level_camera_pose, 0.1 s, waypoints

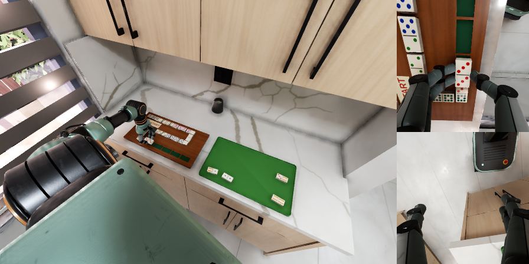R 322 664 -118, 8 99 -6, -73 10 68, 126, tips 0 -75 146, 12 74 147, -12 74 147. L -284 732 562, 0 100 0, -46 0 -89, 23, tips 0 20 145, 12 -20 147, -12 -20 146. Base. Head 40 50. Camera 783, 0 76 65, 100 0 0
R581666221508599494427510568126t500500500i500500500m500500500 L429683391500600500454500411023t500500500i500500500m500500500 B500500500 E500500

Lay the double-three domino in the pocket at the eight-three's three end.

R581666221508600495428510568126 L429686391500600500454499411008t500493498i500506498m500506498 B500500499 E499500
